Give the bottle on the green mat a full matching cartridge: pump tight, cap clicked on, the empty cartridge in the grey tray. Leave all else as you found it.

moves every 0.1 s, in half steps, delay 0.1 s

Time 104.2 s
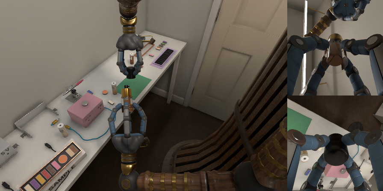C546 R489635425504590456430471435038t500472677i531500677m500530678r472500678e505519368 L488635367495443582499582557038t500528678i529500678m499471678r471500678e588637297

R494442449460502495500
R492442449460502495500
R492442449462502495500
R494446445464502495500
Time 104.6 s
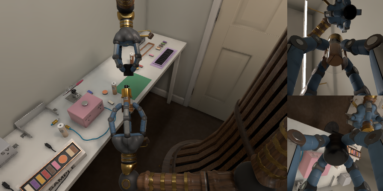C546 R487621413505574433428457446038t500472677i531500677m500530678r472500678e502509377 L488635367495443582499582557038t500528678i529500678m499471678r471500678e588637297

R497462438466502495500
R497482432472502498500
R500500442484500499500
R505512458492500499500
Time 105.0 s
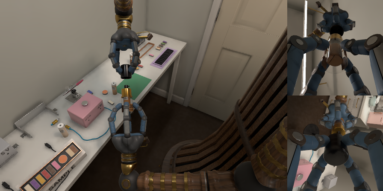C546 R485614398506558419426448457038t500472677i531500677m500530678r472500678e501504381 L488635367495443582499582557038t500528678i529500678m499471678r471501678e588637297

R506512480
R504504496i461500476m500461475r538499476
hold
R502498502
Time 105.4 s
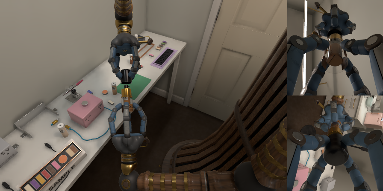C546 R486616394506556418426447459038t500472677i530500677m500530678r472500678e501505379 L488635367495443582499582557038t500528678i529500678m499471678r471501678e588637297

hold
R506502496500504504500
R511508491499510508500
R511508487501512508500
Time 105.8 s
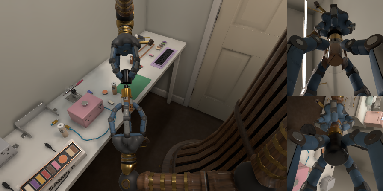C546 R486617393503556417426446460038t500472677i530500677m500530678r472500678e501505379 L488635367495443582499582557038t500528678i529500678m499471678r471501678e588637297

R513508489501512508500 Lm503540474
R511508491501512508500
R509508493500510506500
R507506492500504504500
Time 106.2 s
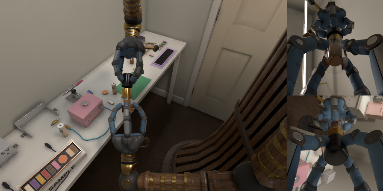C546 R488619390492557418426442467038t500472677i530500677m500530678r472500678e502504377 L488635367495443582499582557038t500528678i529500678m499471678r471500678e588637297

R504504494
R500502496500500500500
R498500500
R496500500
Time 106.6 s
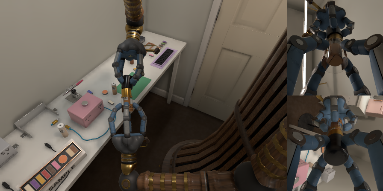C546 R488620389491557418426441468038t500472677i530500677m500530678r472500678e503504376 L488635367495443582499582557038t500528678i529500678m499471678r471500678e588637297

R494500500500496498500
R494500500498490494500
R494500500499488492500
R494502500499486490500
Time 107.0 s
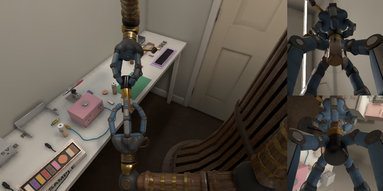C546 R486620389497556417426443464038t500472677i530500677m500530678r472500678e502505376 L488635367494443582499582557038t500528678i529500678m499471678r471500678e588637297

R498502498499486490500
R502502496
R506502494
hold
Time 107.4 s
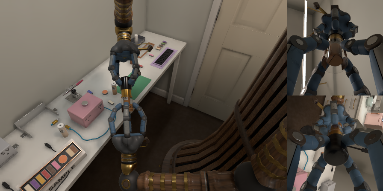C546 R486621388506556417426447459038t500472677i530500677m500530678r472500678e502507377 L488635367494443582499582557038t500528678i529500678m499471678r471500678e588637297

hold
hold
R503508488
R504516476m500461474r538500476 Lt499474485i457501469r536498477
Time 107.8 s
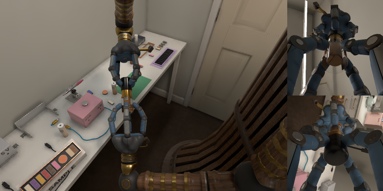C546 R486621387506556417426447459038t500472677i530500677m500530678r472500678e502507376 L488635367495443582499582557038t500528678i529500678m499471678r471500678e588637297

R506516474e505516484
R506514478
R505512482
R504514480
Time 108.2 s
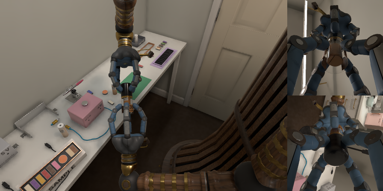C546 R487625382506556417426447459038t500472677i530501677m500530678r472500678e503509373 L488636366494443582499582557038t500528678i528500678m499471678r471500678e588637297

R504516476
R506516474m500462476r539500474 Lt500473484i460500474m501540474r538500475
R506512478
R505508482
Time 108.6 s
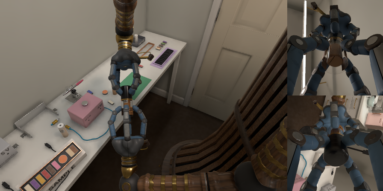C546 R487627380506556417426447459038t500472677i530501677m499530677r472500677e504510372 L488637365494443582499582557037t500528677i528499677m499471678r471500677e588637297

R504500496
R503490508
R501486516
R500486520
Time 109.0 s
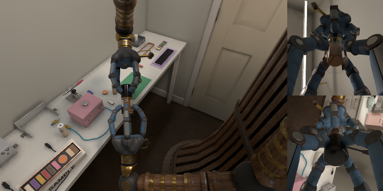C546 R487625382506556417426447459038t500472677i530501677m499530677r472500678e504509373 L488636366495443582499582557037t500528677i528499677m498471678r471501678e588637297

R501488514
hold
R502496506
hold
Lt500479489i469501482m501532482r530499483
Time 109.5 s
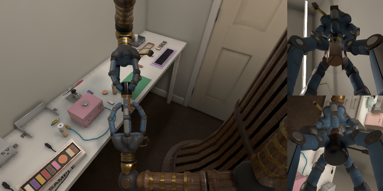C546 R486624383506556417426447459038t500472677i530501677m499530678r472500678e503508374 L488635367495443582499582557038t500528677i528499678m498471678r471501678e588637297

R502498504 Lt500493497i488500495m500512495r511500495
R502500500 Lt500501500i501500500m500499500r499500500
R502500498
Lt500501499i501500499m500499499r499500499
Lt500501499i502500499m500498499r499500499
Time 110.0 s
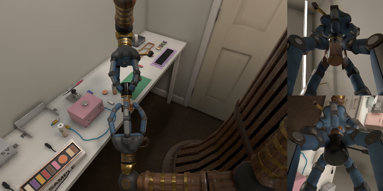C546 R486624383506556417426447459038t500472677i530501677m499530678r472500678e503508373 L488635367495443582499582557043t500531678i531500678m498468678r468501678e588637297

R502496506 Lt500505500i506500500m501494500r495500500
R500484522 Lt500512501i512500501m501489501r488499501
R501470542500500500500 Lt500511501i510500501m501491501r490499501
R499460566502500500500 Lt500506501
R498456584506498500500e485492537 Lm501498500r498500500
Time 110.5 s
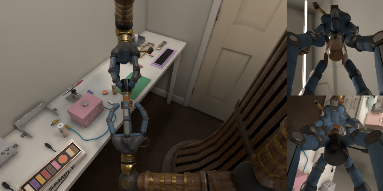C546 R486622386506556418426447459038t500472677i530501677m499530678r472500678e502507376 L488635367495443582499582557059t500539678i539500678m499461679r461500679e588637297

R501478590516498503500e490500521
R505508587528498504500
R508522583534496505500
R508524581538496505500
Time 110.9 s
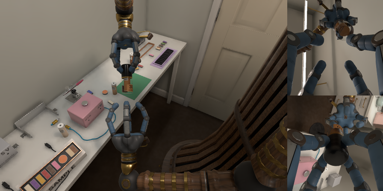C546 R486618407505567426427452452038t500472677i530501677m499530678r472500678e501505380 L488635367495443582499582557065t500542679i542500679m500458679r457500679e588637297

R508526581538498505500
R508528581538498505500
R508528581538496505500
R506528581538496503500
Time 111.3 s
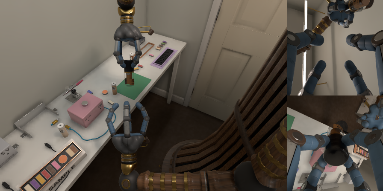C546 R487624426504585447430465438038t500472677i530501677m499530678r472500678e502510376 L488635367495443582499582557065t500542679i542500679m500458679r457500679e588637297

R506528581538498505500e508546477
R508530579538498505500e510552475
R508534581538498505500e510556477
R508542579538496505500e512568479
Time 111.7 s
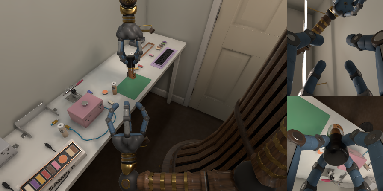C546 R488631444503596473432482429038t500472677i530501677m500530678r472500678e503519371 L488635367495443582499582557065t500542679i542500679m500458679r457500679e588636297

R507556567532496504500
R506572551526498504500
R504582532518500503500
R503582518510500503500
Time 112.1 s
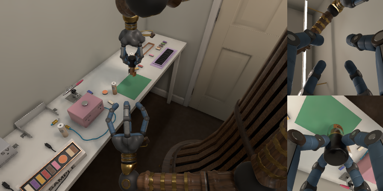C546 R489644460500600495434497425038t500472677i530501677m500530678r472500678e505533368 L488635367495443582499582557065t500542679i542500679m500458679r457500679e588637297

R503568508
R504548502
R502524500
Ri461500475r539499475
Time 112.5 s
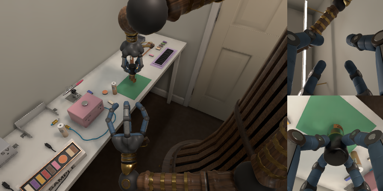C546 R489659462500600499434499425038t500472677i530501677m500530678r472500678e505544370 L488635367495443582499582557065t500542679i542500679m500458679r457500679e588637297

hold
hold
R502510500500500498500
R502520498
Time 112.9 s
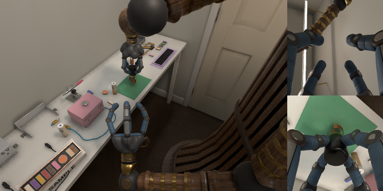C546 R489660462499600500434499425038t500472677i530501677m499530678r472500678e506545370 L488635367495443582499582557065t500542679i542500679m500458679r457500679e588637297

R502520498500500498500
R502514500500500498500
R502510500
R502508500
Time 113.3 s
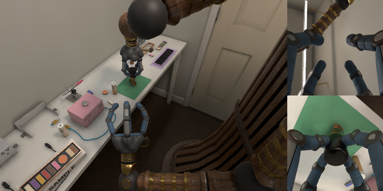C546 R489665462501600500434501425038t500472677i530501677m499530678r472500678e506547371 L488635367495443582499582557065t500542679i542500679m500458679r457500679e588637297

hold
hold
R502504500
hold
Rt500520490i470500483m500470483r531499483
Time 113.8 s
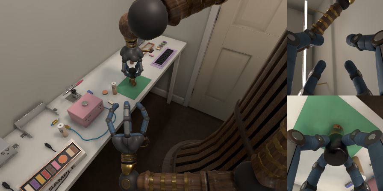C546 R489665462501600500434501425038t500472677i530501677m499530678r472500678e506548371 L488635367495443582499582557065t500542679i542500679m500458679r457500679e588637297

Rt500507497i489500495m500489495r511500495
R502506500t500499500i500500501m500501500r499500500
Ri501500500
Rt500499499i501500500m500502500r499500500
Rt500499499i501500499m500502500r498500500
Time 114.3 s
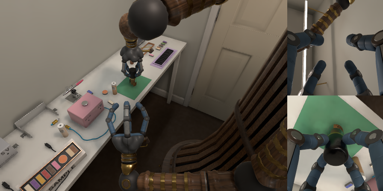C546 R489665462501600500434501425042t500469678i532500678m499532678r470500678e506548371 L488635367495443582499582557065t500542679i542500679m500458679r457500679e588637297

Rt500495500i505500500m500506500r493500500
Rt500486501i513500500m500512501r485500500
Rt500484501i516500501m500513501r485500501
Rt500490501i510500501
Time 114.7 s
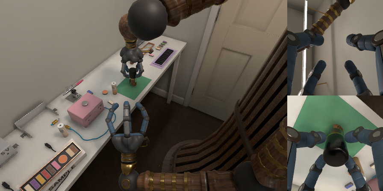C546 R489666462502600500434501425061t500459678i541500678m499540678r461500678e506548371 L488635367495443582499582557065t500542679i542500679m500458679r457500679e588637297

Ri503500500
hold
R502494502
R502476502
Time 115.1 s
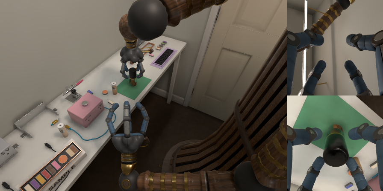C546 R489666462502600500434501425074t500453679i547500678m499547679r454500679e506548371 L488635367495443582499582557065t500542679i542500679m500458679r457500679e588637297

R504452500e501478490
R506428496
R511410493
R521404484
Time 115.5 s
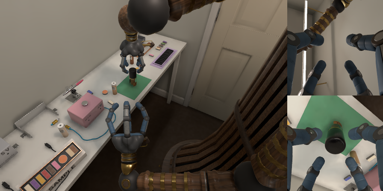C546 R490654461501600500434501425074t500453679i547500678m499547679r453500679e506543368 L488635367495443582499582557065t500542679i542500679m500458679r457500679e588637297

R534406475
R540414471
R542422469
R534440475
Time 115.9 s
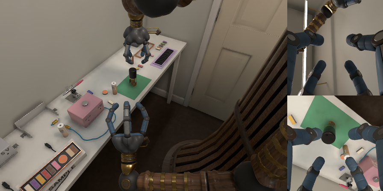C546 R497634455501600500434501425074t500453679i547500678m500547679r453500679e510528360 L488635367495443582499582557065t500542679i542500679m500458679r457500679e588637297

R523460486e516480479
R512482495
R504496500
hold
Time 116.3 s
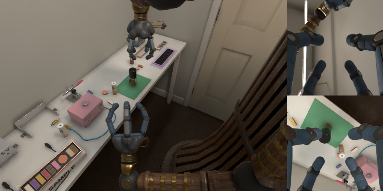C546 R501626452501600500434501425074t500453679i547500678m500547679r453500679e514522355 L488635367495443582499582557065t500542679i542500679m500458679r457500679e588637297

hold
R504498500500520500500
R504498500500544500500
R502500502500568500500
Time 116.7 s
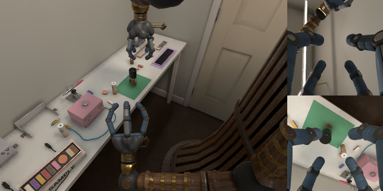C546 R501626452501600500426501433074t500453679i547500678m499547679r453500679e514521355 L488635367495443582499582557065t500542679i542500679m500458679r457500679e588637297

R502500502500586500500
R502498502500594500500
R502498502500596500500
R502500502500596500500
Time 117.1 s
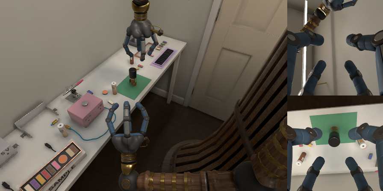C546 R501626452501600499400501493074t500453679i547500678m499547679r453500679e512516358 L488635367495443582499582557065t500542679i542500679m500458679r457500679e588637297

R504500500500594502500
R502498500500576502500
R502498502500554500500e498494504
R502500502500528500500
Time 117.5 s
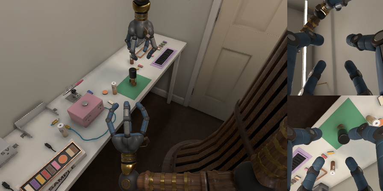C546 R501626452500600499416500554074t500453679i547500678m499547679r453500679e511511360 L488635367495443582499582557065t500542679i542500679m500458679r457500679e588637297

R502500500500508500500
hold
hold
hold
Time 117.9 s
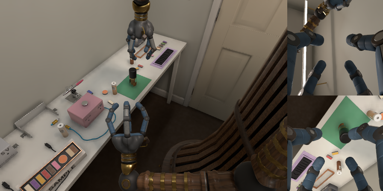C546 R501626452500600499420501561074t500453679i547500678m499547679r453500679e511511360 L488635367495443582499582557065t500542679i542500679m500458679r457500679e588637297

hold
hold
hold
hold
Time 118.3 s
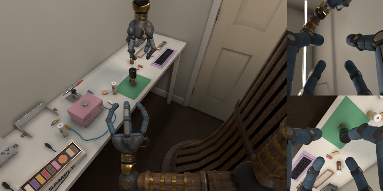C546 R501626452500600499420501560074t500453679i547500678m499547679r453500679e511511360 L488635367495443582499582557065t500542679i542500679m500458679r457500679e588637297

hold
hold
hold
hold
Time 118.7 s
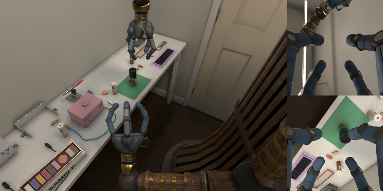C546 R501626452500600499420501560074t500453679i547500678m499547679r453500679e511511360 L488635367495443582499582557065t500542679i542500679m500458679r457500679e588637297

done
